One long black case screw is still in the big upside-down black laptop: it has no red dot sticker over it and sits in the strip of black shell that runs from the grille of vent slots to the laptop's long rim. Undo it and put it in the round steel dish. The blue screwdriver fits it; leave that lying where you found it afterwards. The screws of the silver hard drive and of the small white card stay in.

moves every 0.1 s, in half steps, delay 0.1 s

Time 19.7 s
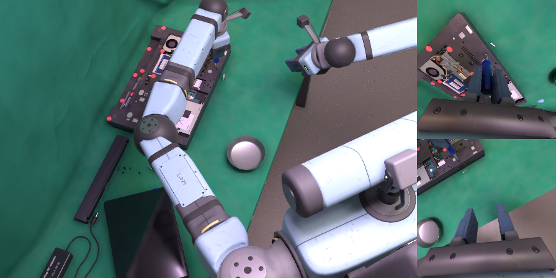C561 R548837495449574544566500575036e669784485 L494848512500600501556501417019e460802417

L500506500498390500500
L500506498498390498500
L500506498500390498500e502510502
L500506498498390500500
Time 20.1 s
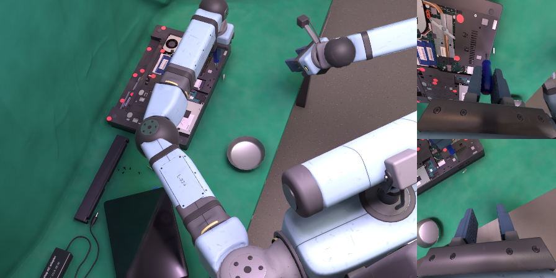C561 R548836495449574544566500575036e669784485 L494848512500600501599500486019e461803417

L502506500498388498500
L502506500498388498500
L502506500500390498500e504510501
L500506498500390498500
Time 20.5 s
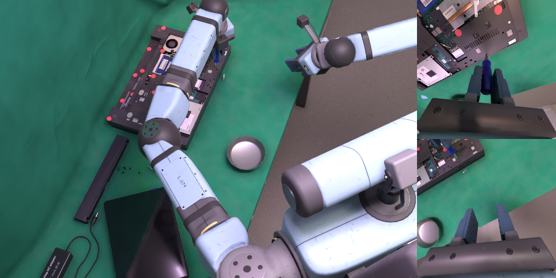C561 R548837495449574544566500575036e669784485 L495848512499600501577500564019e462805417

L500506500500390498500
L500506500498390498500e506512499
L502506500500390500500
L502506500500388500500
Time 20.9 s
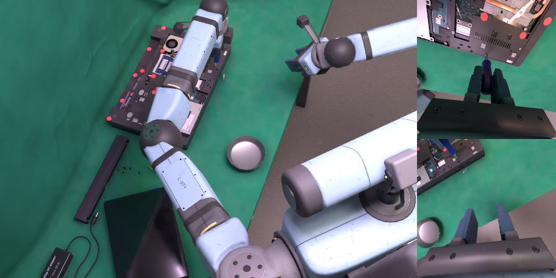C561 R548837495449574544566500575036e669784485 L495848512499600500504500600019e463807417

L500506500500388498500e504512498
L500506500500392498500
L500506500500402498500
L500506500500416498500
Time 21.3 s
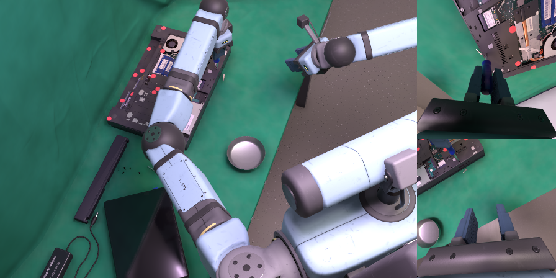C561 R548837495449574544566500575036e669784485 L495848512499600500431499573019e464810417

L500502500500450498500
L500496500500488500500
L502494500500530500500e496488502
L502494500500566500500
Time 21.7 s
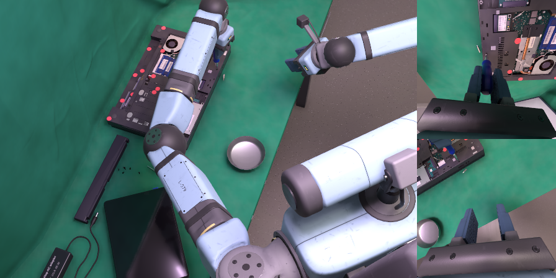C561 R548837495449574544566500575036e669784485 L495848512500600500424500565019e464810417

L500496500500590500500
L500500498500604500500
L498502500500608500500e492484501
L500500500500608500500
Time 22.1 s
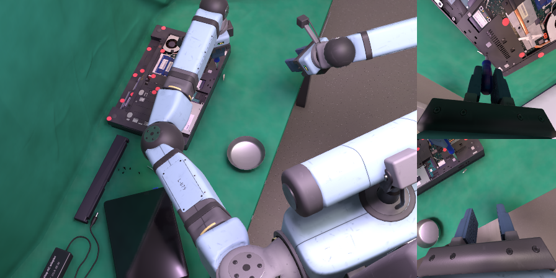C561 R548837495449574544566500575036e669784485 L495848512500600500490500599019e463807417

L500498500500606500500
L500500498500608500500
L498500498500608500500e492484501
L498500500500608500500
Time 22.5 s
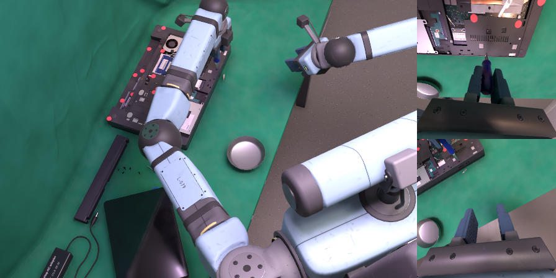C561 R548837495449574544566500575036e669784485 L495848512500600500567500575019e462805417

L500498500500608500500
L500500500500608500500
L500500500500608502500e498488502
L500500500500608502500
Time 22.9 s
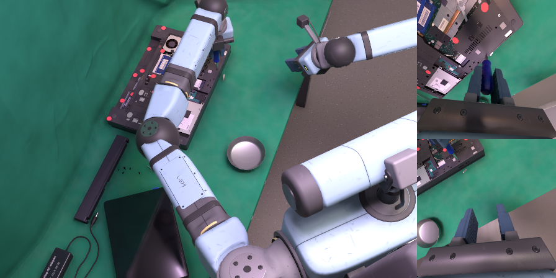C561 R548837495449574544566500575036e669784485 L494848512500600500600500501019e461803417

L500500500500608500500
L498500500500608500500e496490501
L498498500500608500500
L500498500500608500500
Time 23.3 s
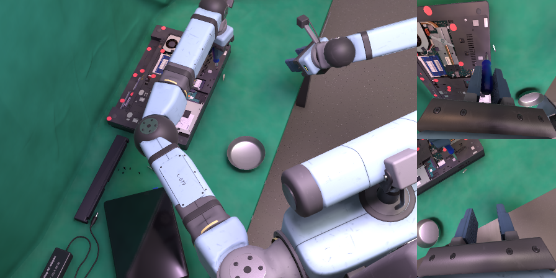C561 R548837495449574544566500575036e669784485 L494847512500600500567500426019e460801417

L500500502500608500500e500490502
L500500502500608500500
L500500500500608500500
L500500500500606500500
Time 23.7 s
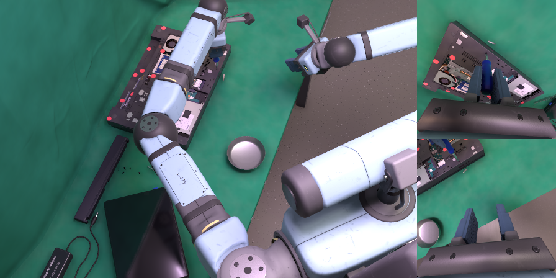C561 R548837495449574544566500575036e669784485 L494848512500600500490500400019e460800418

L500500500500596500500e500490502
L502502500500580500500
L500506500500548500500
L500512500
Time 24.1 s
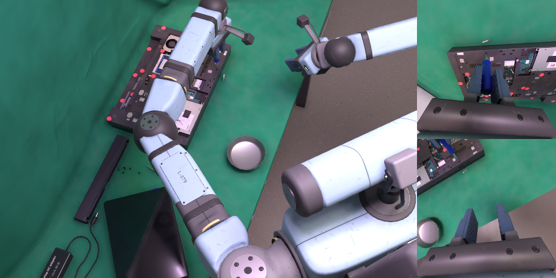C561 R548837495449574544566500575036e669784485 L494848512500600500437500422019e461799418

L500508500500502500500
hold
L500506500500500500500
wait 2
L500502502
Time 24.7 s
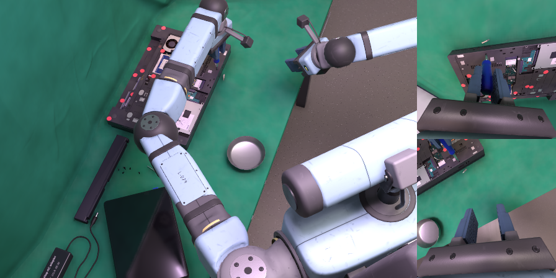C561 R548837495449574544566500575036e669784485 L494848512500600500436500423019e461799418

L500496502
L500498502
L500502500
L500506500
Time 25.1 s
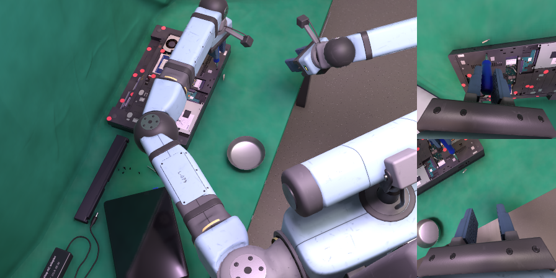C561 R548837495449574544566500575036e669784485 L494848512500600500436500423019e461799418

L500506500
hold
hold
L498506500500464500500
L498506500500428500500
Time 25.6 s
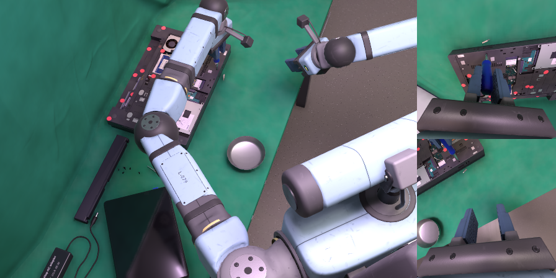C561 R548837495449574544566500575036e669784485 L494848512500600500439500421019e461799418

L498506500500406500500e498504496
L500506500500396500500
L500506500500392500500
L500506500500390500500e500506498
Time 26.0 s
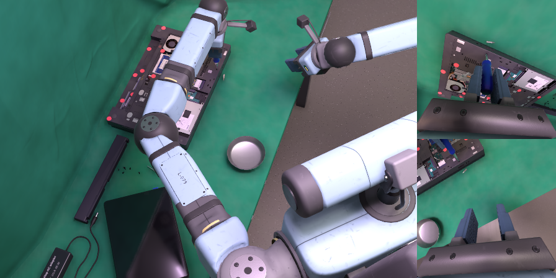C561 R548837495449574544566500575036e669784485 L494848512500600500507500400019e461801418

L500506500500390500500
L500506500500390500500
L500506500500390500500
L500506500500390498500e502510500
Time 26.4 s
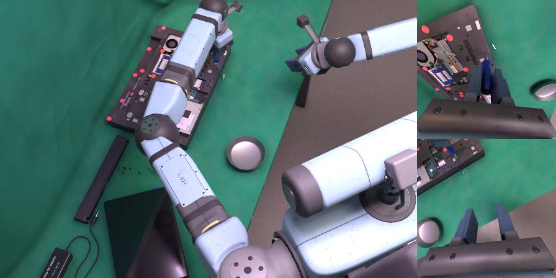C561 R548837495449574544566500575036e669784485 L494848512500600500579501438019e461802418

L500506500500390498500
L500506500500390500500
L502506500500390500500e502508500
L502506500500390500500
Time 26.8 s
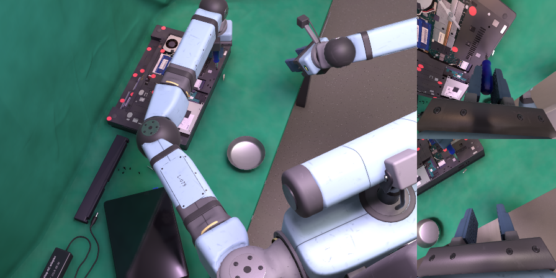C561 R548837495449574544566500575036e669784485 L494848512499600500599500517019e462804418

L500506500500390498500
L500506500500390498500
L500506500500390498500e504512499
L502506500500390498500
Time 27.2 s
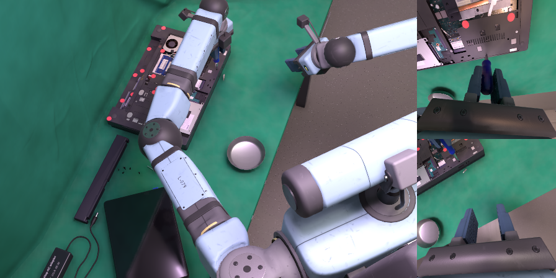C561 R548837495449574544566500575036e669784485 L494848512499600500553500585019e463806417

L502506500500390498500e504510499
L500506500500390500500
L500506502500390500500
L500506502500392498500
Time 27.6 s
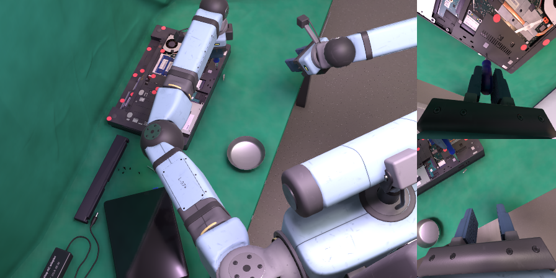C561 R548837495449574544566500575036e669784485 L495848512499600500473500596019e464808418

L500506500502402498500e500512498
L500506500502418500500
L500502500500450500500
L500496502500488500500
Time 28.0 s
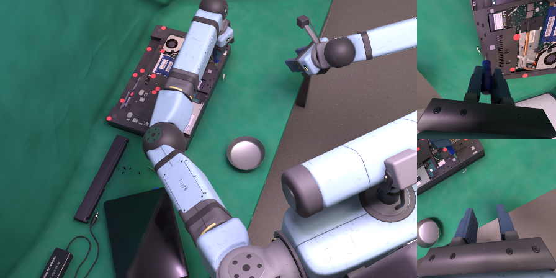C561 R548837495449574544566500575036e669784485 L495848512500600500419500559019e465810417

L500494500500532500500
L502494500500566500500
L502498500500590500500
L500500500500602500500e492484501
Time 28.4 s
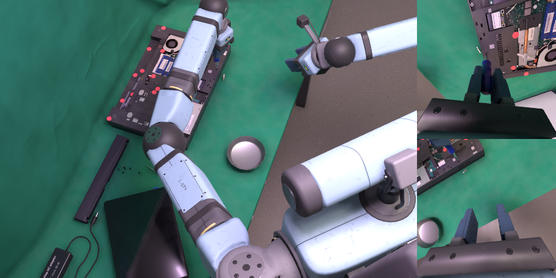C561 R548837495449574544566500575036e669784485 L495847512500600500442500582019e464809417

L498500498500606500500
L500498498500608500500
L500500500500608500500e494486501
L500500500500608500500
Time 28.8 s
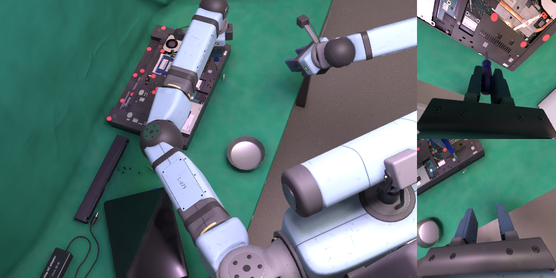C561 R548837495449574544566500575036e669784485 L495847512500600500521500598019e462806417

L498500500500608500500
L500500500500608500500
L500498500498608500500e498484500
L500498500500608500500
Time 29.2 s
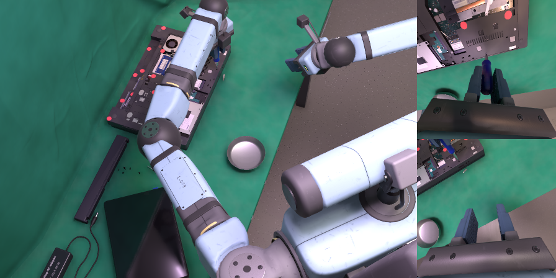C561 R548837495449574544566500575036e669784485 L495848512500600500586500550019e462804418

L498500500500608500500
L500502498500608500500
L500500500500608500500e496488501
L500500500500608500500
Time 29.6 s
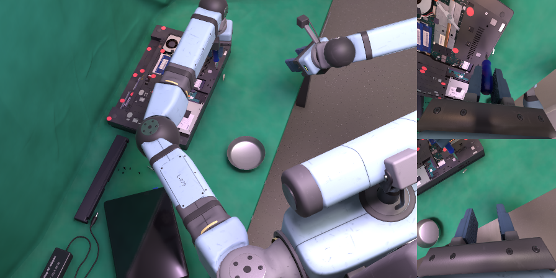C561 R548837495449574544566500575036e669784485 L494848512500600500595500470019e461802418

L500498500500608500500
L500500500500608500500
L500500502500608500500e500488502
L500500502500608500500
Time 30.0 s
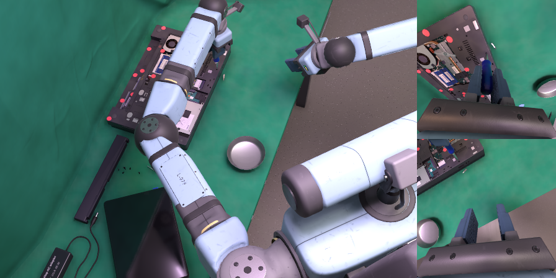C561 R548837495449574544566500575036e669784485 L494848512500600500541500409019e461800418

L500500500500608500500
L500500500502606500500e496490501
L500500500502596500500
L500500500500582500500
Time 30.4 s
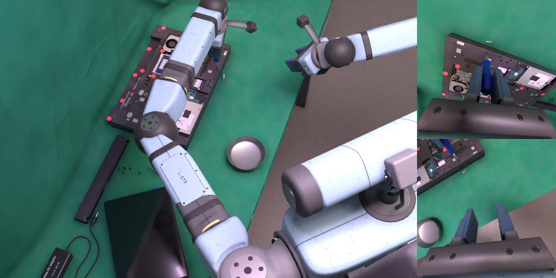C561 R548837495449574544566500575036e669784485 L494848512500600500462500407019e460798418

L500506500500548500500
L500510500500516500500
L500508500
hold
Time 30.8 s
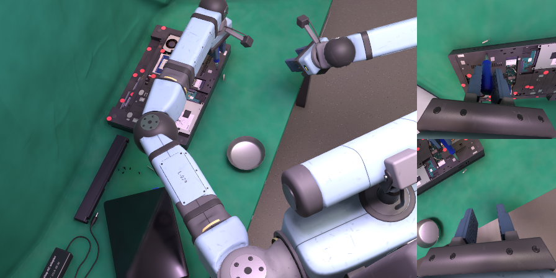C561 R548837495449574544566500575036e669784485 L494848512500600500436500423019e461799418

hold
L498506500500464500500
L498506500500426500500
L498506500500406500500e500504500
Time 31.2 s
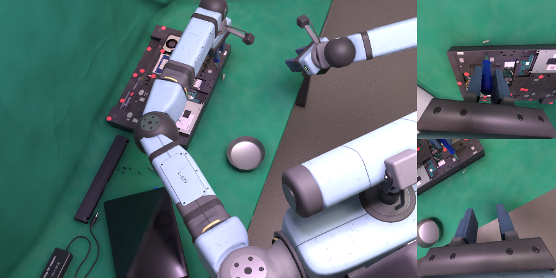C561 R548837495449574544566500575036e669784485 L494848512500600500459500409019e461800418

L500506500500396500500
L500506500500392500500
L500506500500390500500e502508500
L500506500500388500500
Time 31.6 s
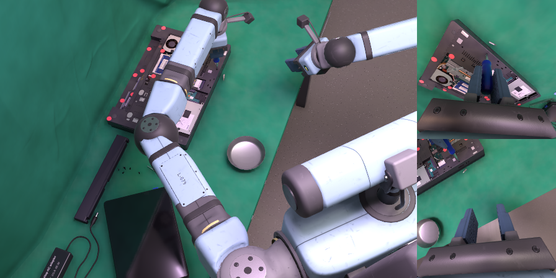C561 R548836495449574544566500575036e669784485 L494848512500600501537500407019e461801418

L500506500500388500500
L500506500500390498500e502510502
L500506500500390498500
L500506500500390500500
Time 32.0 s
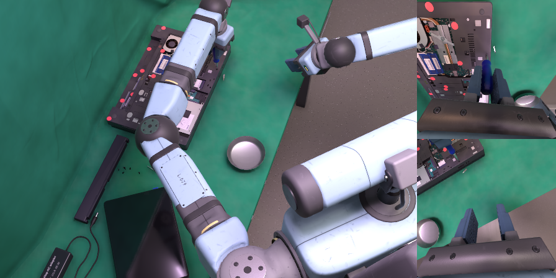C561 R548837495449574544566500575036e669784485 L494848512500600501594500466019e461802418

L500506500500390500500e502508500
L500506500500390498500
L500506500500390498500
L502506500500388500500e504510499
